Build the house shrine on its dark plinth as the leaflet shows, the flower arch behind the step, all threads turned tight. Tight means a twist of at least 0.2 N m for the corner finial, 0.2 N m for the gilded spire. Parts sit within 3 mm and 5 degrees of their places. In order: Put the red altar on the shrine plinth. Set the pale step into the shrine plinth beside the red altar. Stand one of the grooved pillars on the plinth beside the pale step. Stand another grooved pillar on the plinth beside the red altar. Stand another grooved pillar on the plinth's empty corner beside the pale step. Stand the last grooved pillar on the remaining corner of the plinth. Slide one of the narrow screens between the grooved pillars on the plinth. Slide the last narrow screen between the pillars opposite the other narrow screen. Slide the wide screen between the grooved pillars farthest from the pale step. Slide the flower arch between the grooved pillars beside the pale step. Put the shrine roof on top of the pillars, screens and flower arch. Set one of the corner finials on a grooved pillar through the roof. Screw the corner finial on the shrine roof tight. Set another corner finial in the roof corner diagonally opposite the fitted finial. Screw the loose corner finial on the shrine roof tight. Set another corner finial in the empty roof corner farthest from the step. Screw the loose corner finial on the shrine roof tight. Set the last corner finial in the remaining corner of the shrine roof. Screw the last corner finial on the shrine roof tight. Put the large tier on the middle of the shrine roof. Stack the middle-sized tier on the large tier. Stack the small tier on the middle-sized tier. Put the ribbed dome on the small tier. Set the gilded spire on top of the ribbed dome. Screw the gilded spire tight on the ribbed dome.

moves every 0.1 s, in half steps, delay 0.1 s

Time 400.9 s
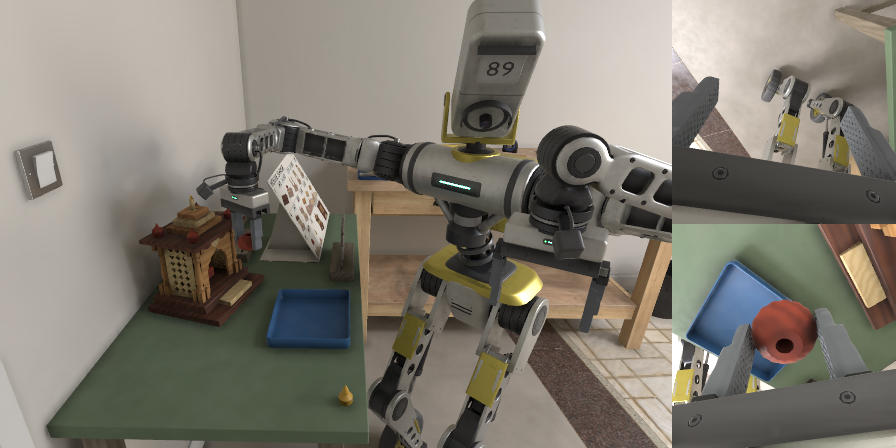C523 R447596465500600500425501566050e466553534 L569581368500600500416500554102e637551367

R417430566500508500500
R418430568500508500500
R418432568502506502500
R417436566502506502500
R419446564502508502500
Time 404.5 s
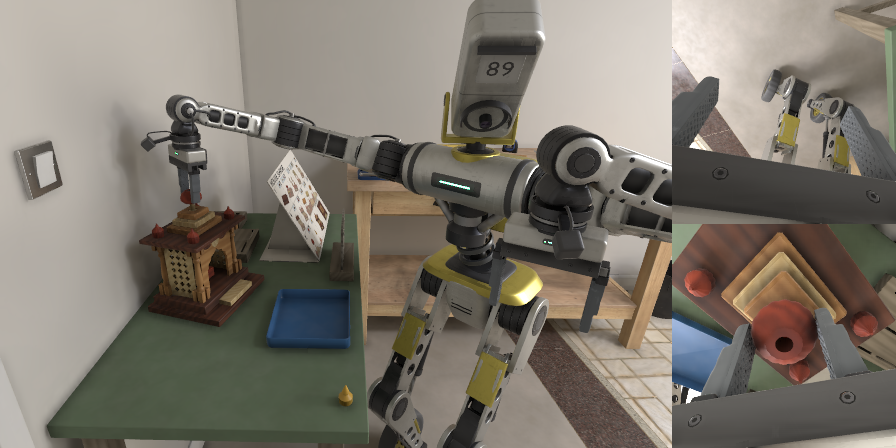C523 R410586497495600496433500574050e468552539 L569581368500600500416500554102e637551367

R500510498
R500520498
R500528498
R500526498
R500516498
hold
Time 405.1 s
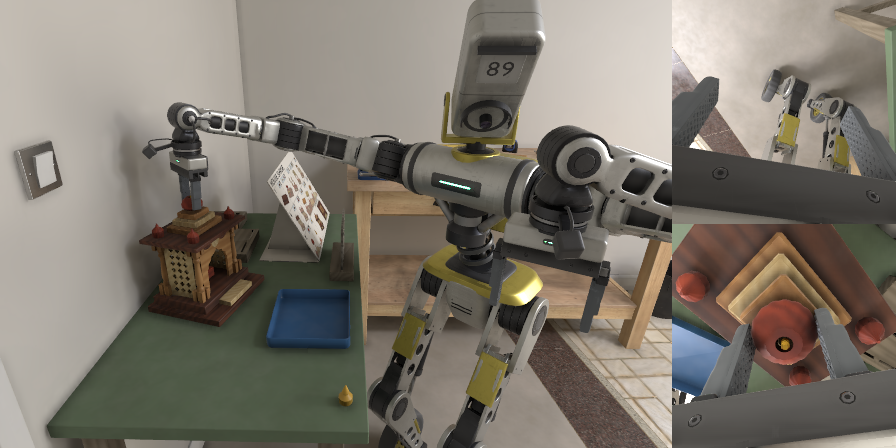C523 R410591497495600496433500574050e468554541 L569581368500600500416500554102e637551367

hold
R500502498500500500517
hold
hold
hold
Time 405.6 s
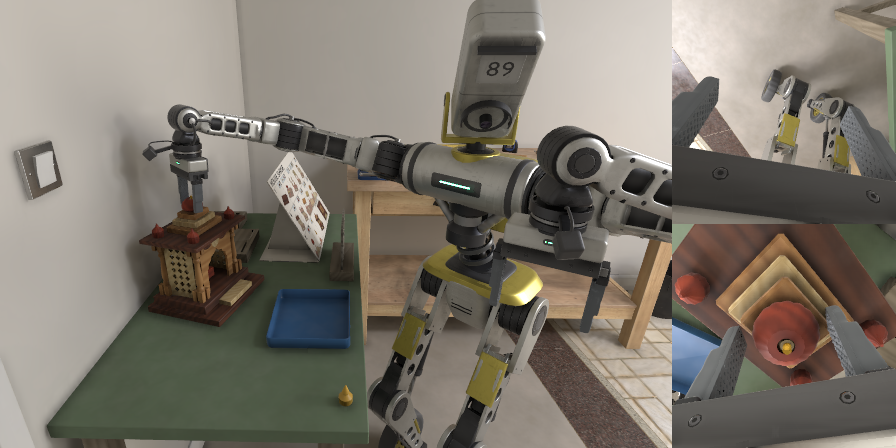C523 R410591496495600496433500574067e468554541 L569581368500600500416500554102e637551367

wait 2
R500484500
R500464498
R507436491500498500500
R519420481500496500500
R546440456500490500500
